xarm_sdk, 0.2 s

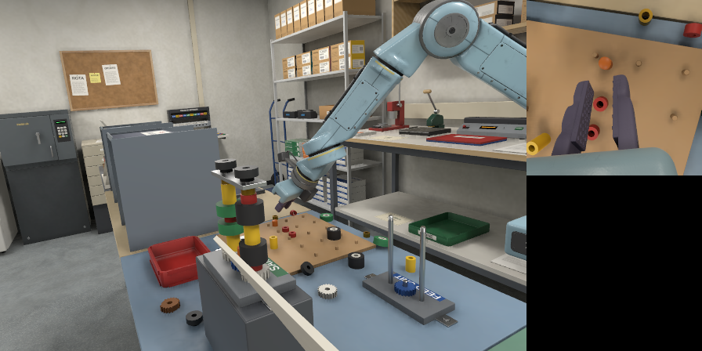R 555 -441 69, 24 -59 -77, -93 -36 -1, 21. Camera 981 324 344, -42 -88 -22, -89 45 -8
arm.set_servo_cartesian([555.2, -440.6, 69.1, -179.6, -39.7, -69.1])
arm.set_gripper_position(243)

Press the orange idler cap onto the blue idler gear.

arm.set_servo_cartesian([563.3, -456.8, 54.1, -179.6, -39.8, -63.4])
